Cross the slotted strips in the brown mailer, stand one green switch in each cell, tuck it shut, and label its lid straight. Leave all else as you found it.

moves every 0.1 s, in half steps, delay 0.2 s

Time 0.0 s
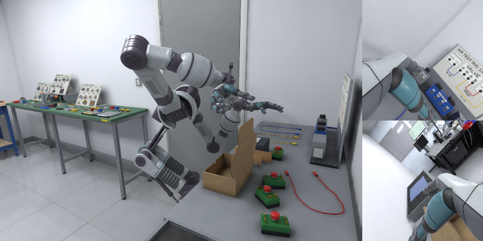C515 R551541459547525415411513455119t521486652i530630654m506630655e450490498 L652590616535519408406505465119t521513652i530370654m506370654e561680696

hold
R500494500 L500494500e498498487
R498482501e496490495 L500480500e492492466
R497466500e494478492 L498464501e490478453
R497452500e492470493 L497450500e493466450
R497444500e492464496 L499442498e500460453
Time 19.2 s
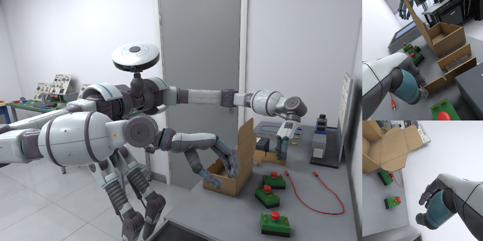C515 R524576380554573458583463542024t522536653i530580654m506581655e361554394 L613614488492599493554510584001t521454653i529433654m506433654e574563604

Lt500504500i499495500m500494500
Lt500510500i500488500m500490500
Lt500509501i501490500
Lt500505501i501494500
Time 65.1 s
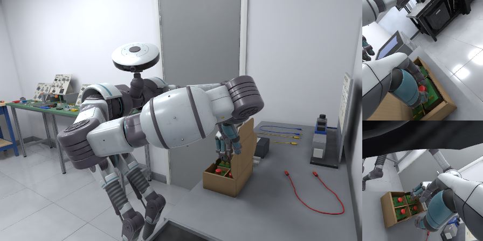C515 R540570423528593526480479596043t521526654i530589654m506589655e430553393 L546606472508599491565502576014t521461653i530426654m506427654e574549606

L498510501t500499500i500501500m500501500
Lt500501500i500499500m500499500
hold
Lt500501500i500499500m500499500
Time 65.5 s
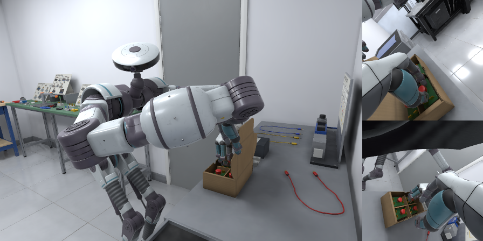C515 R540570423528593526480479596043t521526654i530589654m506589655e430553393 L546610472508599491565502576016t521462653i530425655m505426655e574552606

Li500499500m500499500
Lt500503500i500496500m500496500
Lt500504500
Li500498500
Lt501503500
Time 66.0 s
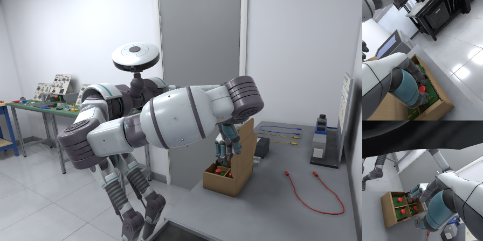C515 R540570423528593526480479596043t521526654i530589654m506589655e430553393 L546610472508599491565502576020t521464653i530424655m505424655e574552606

L501488502
L503464500
L503440500t500503500i500496500m500495500e499468496
L507426502t499505500i500492500m500492500e499462498
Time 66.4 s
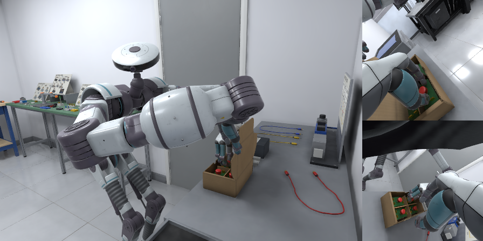C515 R540570423528593526480479596043t521526654i530589654m506589655e430553393 L546609472508599491565502576026t522467653i530421655m505421655e574552606

L519418506498508501500t499507500i500490500m500490500e498470501
L536416511494518502500t500505500e498486511
L551416515488526504500t500502500e499498508
L560422518485534504500e501510504
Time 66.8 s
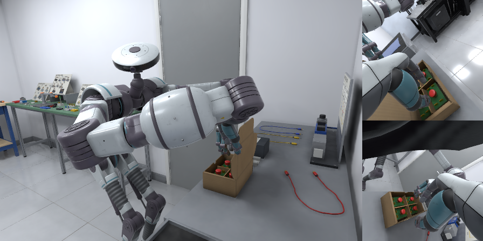C515 R540570423528593526480479596043t521526654i530589654m506589655e430554393 L548594473508599490566502575037t521472653i530414655m505414655e574546607

L565428517484538505500e501512494
L562436514484538505500e502512486
L557448513485534504500e502506479
L548468511490530503500e502510476
